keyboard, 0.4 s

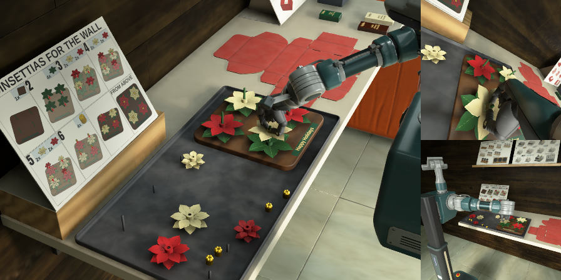R 157 889 1236, 1 100 0, -56 1 83, 5, tips 17 31 106, 19 59 108, 7 45 63, -10 43 56, -22 42 51. Base. Camera 955, 0 60 80, 100 1 0

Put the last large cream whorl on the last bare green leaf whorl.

> f24 x2 thumb 0 -1 0 index 0 1 1
